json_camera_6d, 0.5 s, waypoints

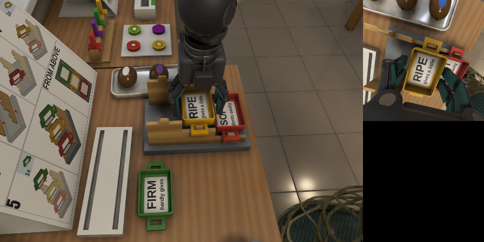R 34 -39 602, -2 58 81, 100 -4 5, 82. Base. Camera 1339, 2 -58 -82
{"arm": {"position": [0.034, -0.039, 0.602], "rotation": [-0.063, -0.812, 0.580, 0.998, -0.042, 0.049], "gripper": 0.082}, "base": [0.000, 0.000, 0.000]}

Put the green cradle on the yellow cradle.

{"arm": {"position": [0.028, -0.056, 0.554], "rotation": [-0.063, -0.813, 0.579, 0.998, -0.042, 0.050], "gripper": 0.082}, "base": [0.000, 0.000, 0.000]}
